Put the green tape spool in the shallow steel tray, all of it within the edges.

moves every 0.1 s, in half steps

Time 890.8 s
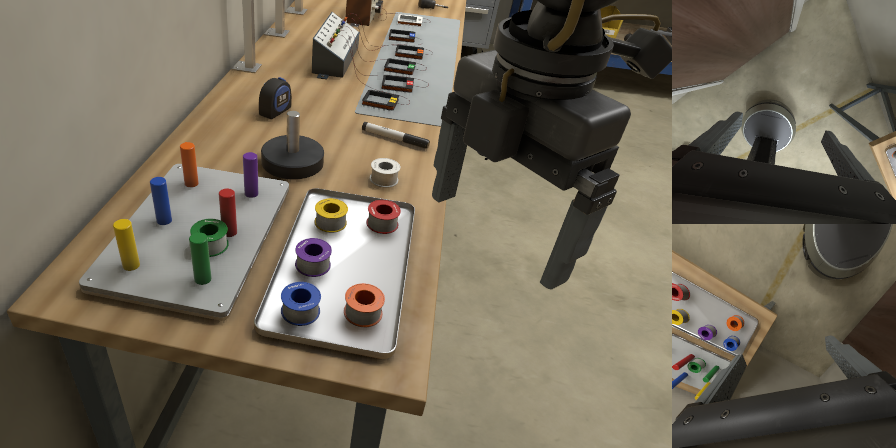C538 R536570339500600500555500417110e577492384 L565553216500600500445500583110e636477210

R500500500500500500491
R486500512499498503500e506494499
R464502530499496507482e514484497
R440502549498492510500e518474491
R421502565498492510491e511482490
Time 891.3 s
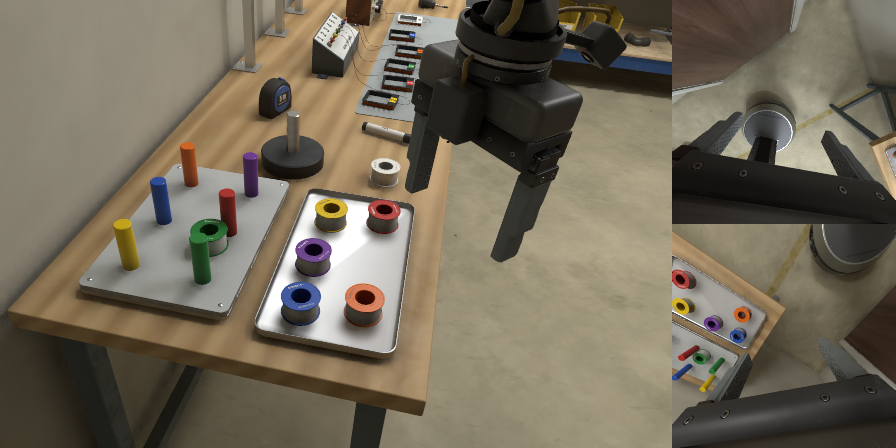C538 R528570346496600499559501419085e580489384 L565553216500600500445500583110e636477210

R409504576498492510500e495498494
R405506578499492512491
R405506578499492512500
R405504578497492513500
R405504578497492513500
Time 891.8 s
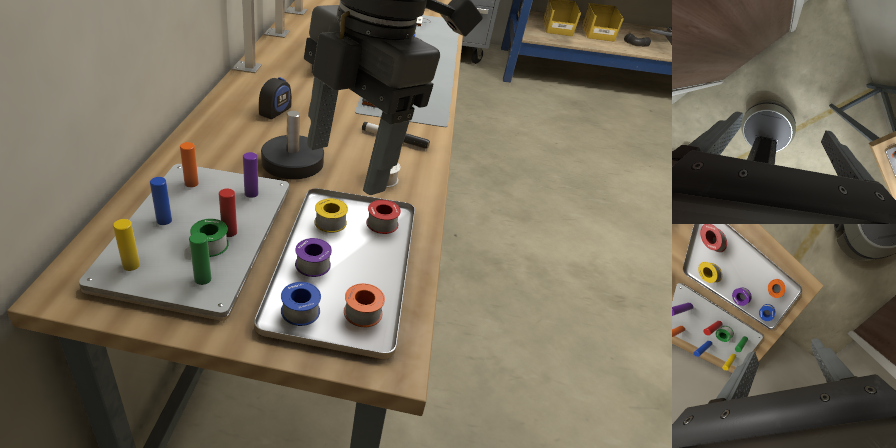C538 R504571365487599496564505423074e575491382 L564553216500600500445500583110e636477210

R405504578499492512500
R405504578499492512500
R405504578499492512500
R405506578499492512500
R403508579497494513500
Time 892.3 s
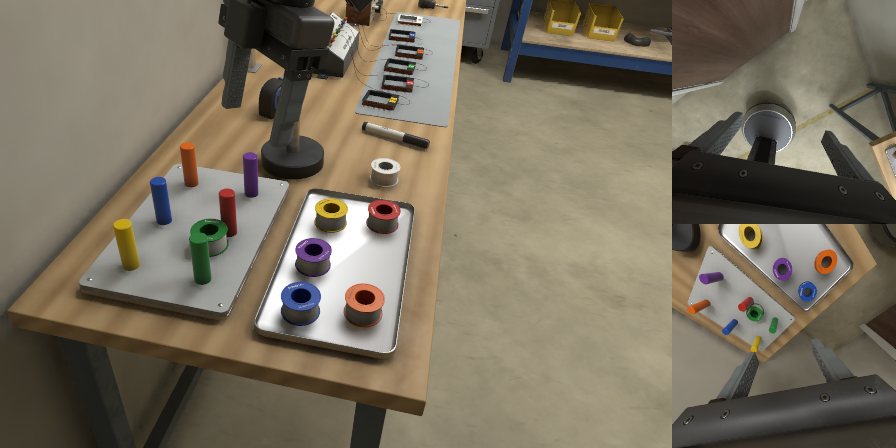C538 R480572385479598493568510428074e562499374 L565553216500600500445500583110e636477210

R405510574497494513500
R409512572498492514500
R425514559499494512500e443614482
R446516544e462620501
R473512525e478598509
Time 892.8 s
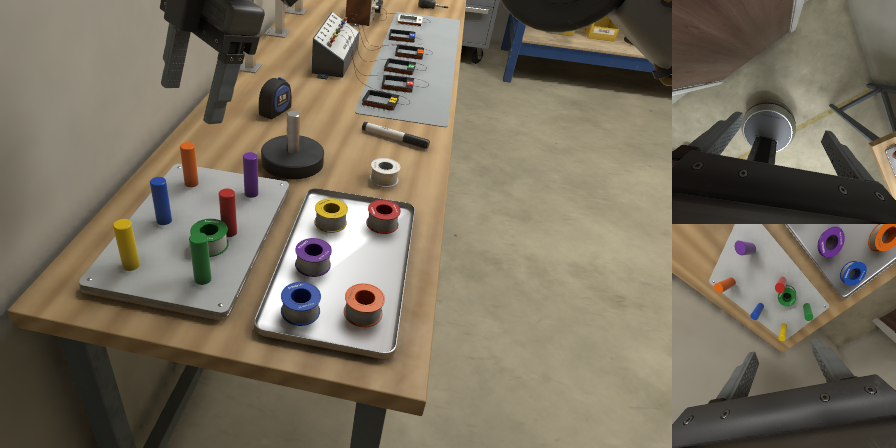C538 R462575399473596491571514430074e546525367 L564553216500600500445500583110e636477210

R493508513500500500500e495554512
Re501518506
hold
hold
hold
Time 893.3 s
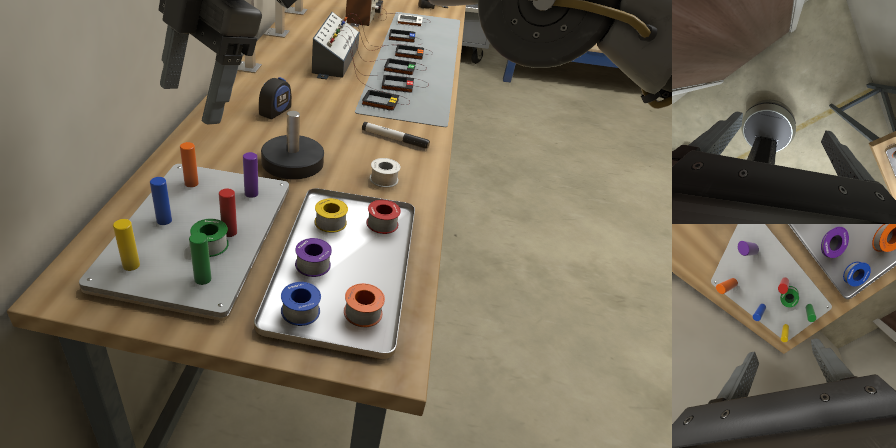C538 R462576400472596491571514430074e545532368 L565553216500600500445500583110e636477210

R500508500e500508500 L500508500e500508500
R500520500e500522500 L502522499e500522500
R500536500e500536500 L502536499e500536500
R500548500e499540498 L500548500e499544498
R500554500e499538498 L500552500e498546496
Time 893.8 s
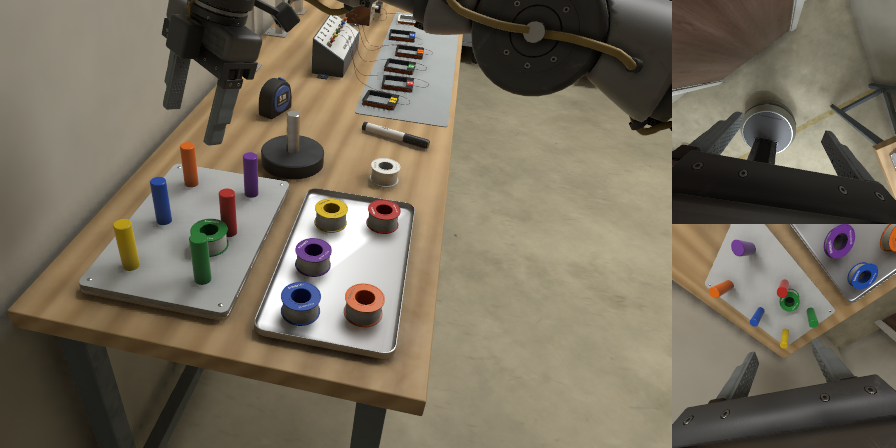C538 R462584400472596491571514430074e545538368 L565561216500600500445500583110e636483210

R500548500e500540500 L500550500e499546498
R500542500e500542500 L502544499e500544500
R502540499e499542498 L502542499e500544500
R502542499e499542498 L502542499e500542500
R500540500e500542500 L499542498e500542500
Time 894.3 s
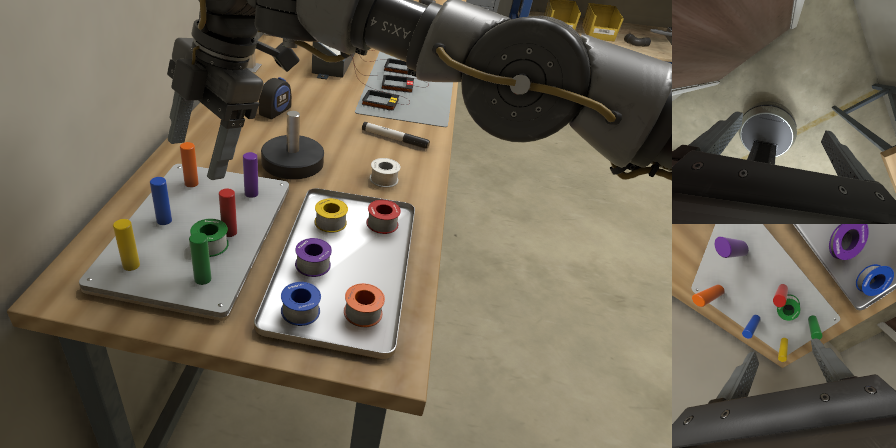C538 R462596400472596491571514430074e545548368 L565572216500600500445500583110e636494209

R500540500e500542500 L499540498e501542502
R500542500e500542500 L500542500e500544500
R502542499e499542498 L501542502e500544500
R500540500e499542498 L500542500e500542500
R500534500e500542500 L502534499e504540503
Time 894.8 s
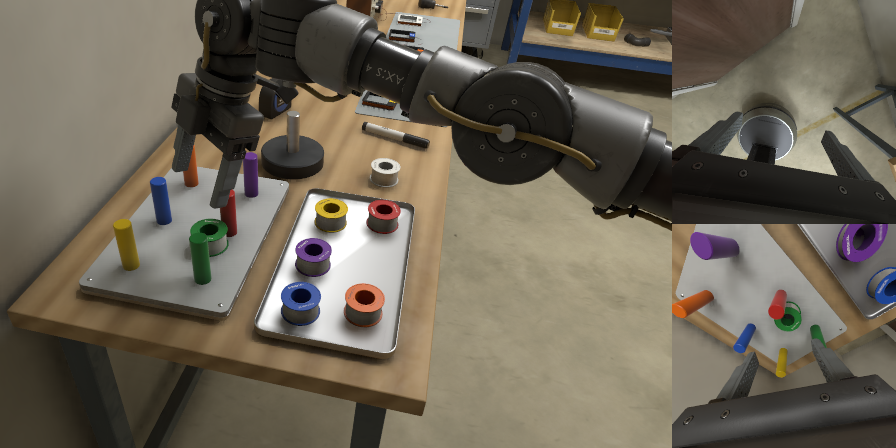C538 R462606400472596491571514430074e545559368 L564583216500600500445500583110e635505209

R500522500e500538500 L502522499e505532504
Re503520501
hold
hold
hold
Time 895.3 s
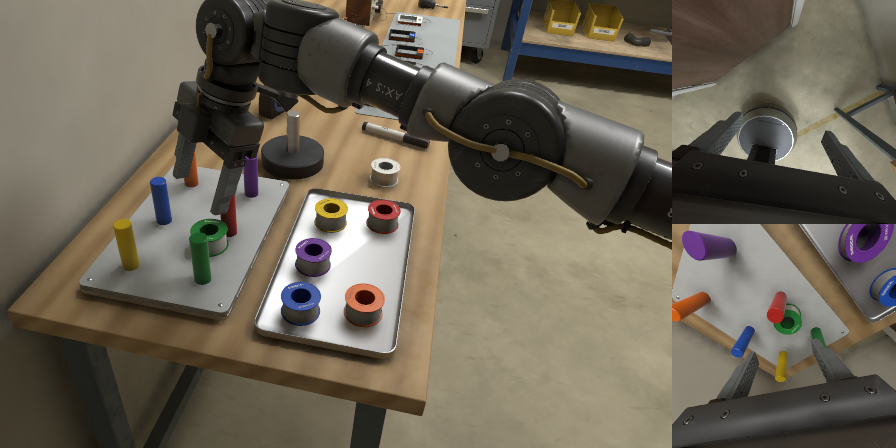C538 R462608400472596491570514430074e545563368 L565584216500600500445500583110e636509210

hold
R503524501
R504548500500498500500
R504566500
R503570501
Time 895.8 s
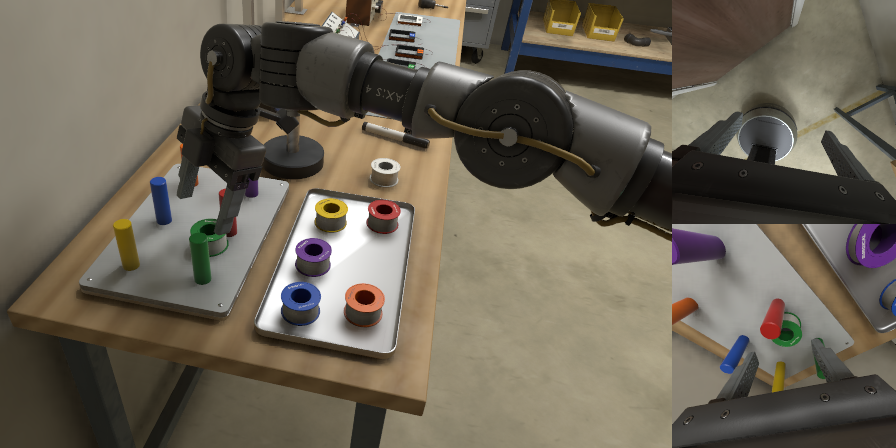C538 R462618400472596491571514431074e546561369 L565584216500600500445500583110e636509210

R501564502
R500548500501500502460
R500530500501500502460
R501514497500500500460
hold
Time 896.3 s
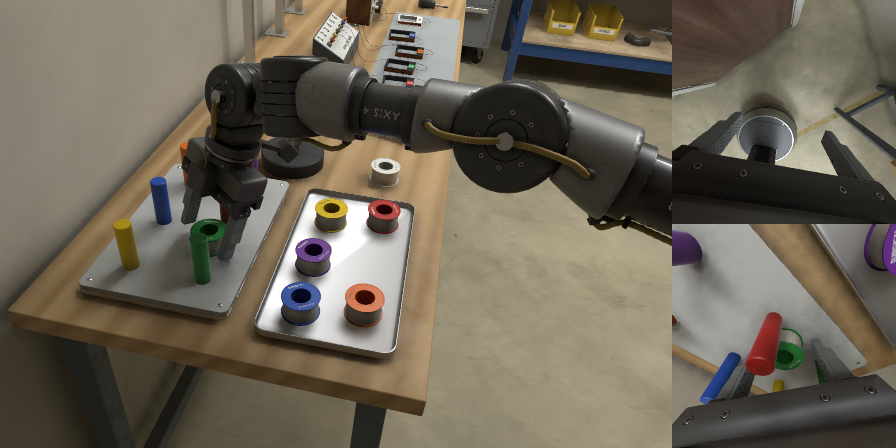C538 R462627400472596491571514431074e546563371 L565584216500600500445500583110e636509210

hold
hold
R500500500500500500460
R500500500500500500460
R500500500500500500490
